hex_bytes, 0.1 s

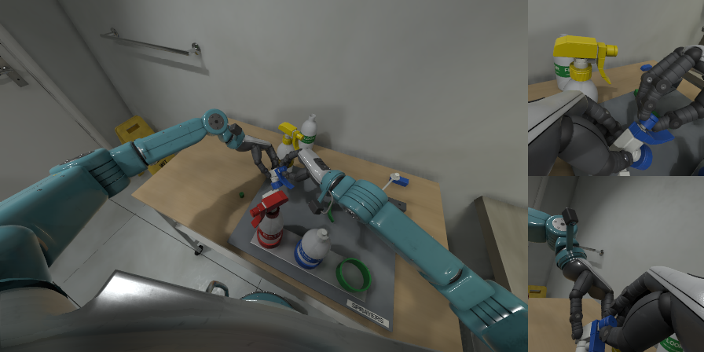R 61 390 337, -59 72 38, -11 -53 84, 7, tips 15 33 123, 20 58 126, 4 53 125. L 24 429 356, 42 66 -62, -69 -22 -69, 12, tips 15 -32 124, 21 -60 125, 4 -59 125. Base. Camera 1398, 0 78 62, 100 0 0

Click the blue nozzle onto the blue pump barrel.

8037FC81D800800800FFF800800800800800800800800800800800800800800800FF0800800800800800800800800800800800800
